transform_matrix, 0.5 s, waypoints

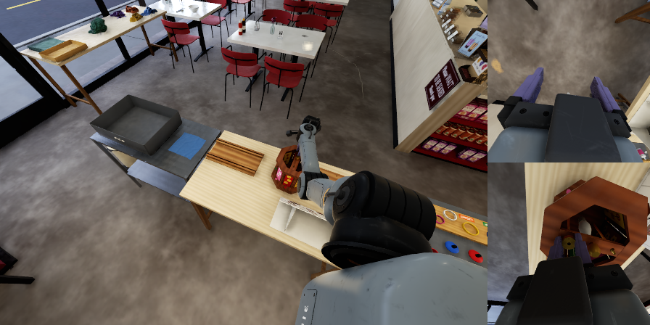R 163 -781 214, -1 0 -100, -42 91 0, 25. L 277 168 290, 18 0 -98, 0 -100 0, 94. Base. Head -66 55. Camera 190 -66 1021, 24 -52 -82, -91 -41 0
right matrix: -0.908 -0.419 -0.005 0.163 -0.419 0.908 -0.001 -0.781 0.005 0.002 -1.000 0.214; gripper: 0.025
left matrix: 0.983 0.002 0.183 0.277 0.001 -1.000 0.002 0.168 0.183 -0.002 -0.983 0.290; gripper: 0.094
base: 0.000 0.000 0.000
head: -1.149 0.958

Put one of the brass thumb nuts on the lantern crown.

right matrix: -0.804 0.595 -0.004 0.163 0.595 0.804 0.002 -0.781 0.004 -0.001 -1.000 0.213; gripper: 0.000
base: 0.001 0.000 0.000
